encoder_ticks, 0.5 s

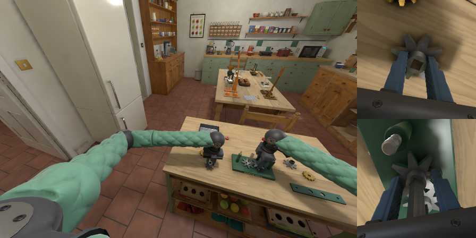R joints 55 54 -67 109 69 -90 -40, 712 -299 859, 0 0 -100, -100 -1 0, 40. L joints 59 27 -80 109 62 -94 89, 646 -24 824, 0 0 -100, 19 -98 0, 25. Torso joints 724. Base. Camera 148 24 1499, 77 25 -58, 31 -95 0
2671,2666,1283,3289,2830,1029,1592,40,2715,2361,1142,3283,2752,984,3057,25,724,0,0,2048

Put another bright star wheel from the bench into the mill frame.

2678,2668,1287,3295,2837,1020,1594,40,2731,2360,1144,3291,2769,975,3065,0,724,0,0,2048
